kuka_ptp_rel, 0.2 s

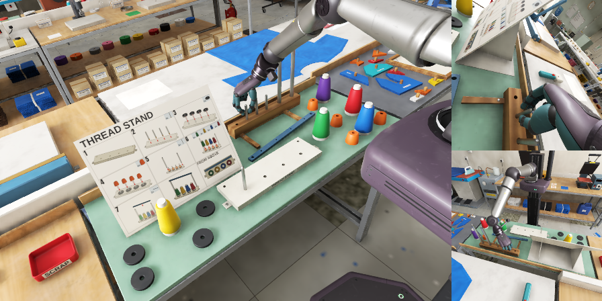R joints 1 83 -4 43 -128 -51 79, 723 80 84, 0 0 -100, 39 92 0, 11, tips 15 34 124, 24 61 125, 6 60 125, -10 40 66, -21 39 59. Torso joints 844. Base. Camera -110 528 690, 71 -29 -64, -46 -88 -11

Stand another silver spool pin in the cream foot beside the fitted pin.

GRIP(3.2)
SET_thumb({thumb_x 0.0, thumb_y 1.5, thumb_z 0.2})
SET_index({index_x 0.0, index_y -3.5, index_z 0.6})
SET_middle({middle_x 0.0, middle_y -1.7, middle_z 0.2})
